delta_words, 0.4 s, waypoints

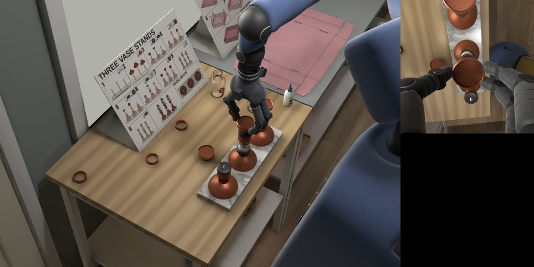R 143 1192 1127, 2 100 -1, 75 -2 -66, 47, tips 0 -35 177, 15 35 177, -15 34 178. Base. Camera 1399, 0 74 67, 100 -1 0

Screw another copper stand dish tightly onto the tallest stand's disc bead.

R right 3 down 1 away 2 cw 46 close 14t500509498i500494499m500493499 B500500500
